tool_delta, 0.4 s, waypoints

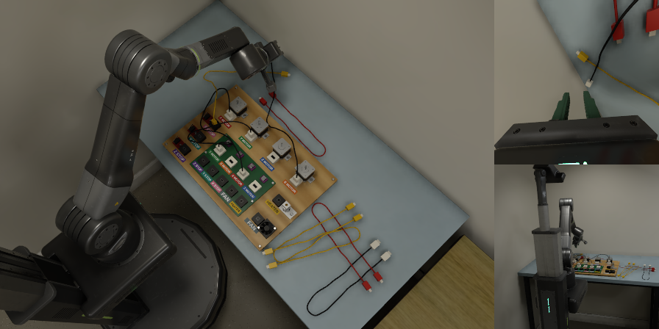R -3 1135 820, 29 72 63, -82 53 -23, 26. Base. Camera 1237, -7 93 37, 100 7 0

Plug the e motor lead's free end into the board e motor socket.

R477508546488487549500 B500500500
